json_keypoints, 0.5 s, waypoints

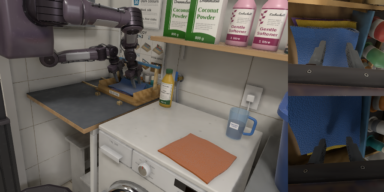R 658 -120 940, 39 0 -92, 92 0 39, 40. L 660 39 940, 39 0 -92, 92 0 39, 40. Base. Camera -296 -907 1321, 75 57 -35, 63 -78 8
{"right": {"points": [611.3, -119.5, 1050.3, 630.3, -119.4, 928.1, 685.6, -119.6, 951.4]}, "left": {"points": [613.6, 38.9, 1050.7, 688.1, 38.7, 951.9, 632.7, 38.7, 928.5]}, "base": [0.0, 0.0, 0.000]}

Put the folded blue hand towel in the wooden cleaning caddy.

{"right": {"points": [605.9, -119.7, 1033.6, 624.8, -119.7, 911.3, 680.1, -119.9, 934.6]}, "left": {"points": [609.1, 39.1, 1034.4, 683.3, 38.8, 935.5, 628.0, 38.9, 912.1]}, "base": [-0.2, -0.2, 0.000]}
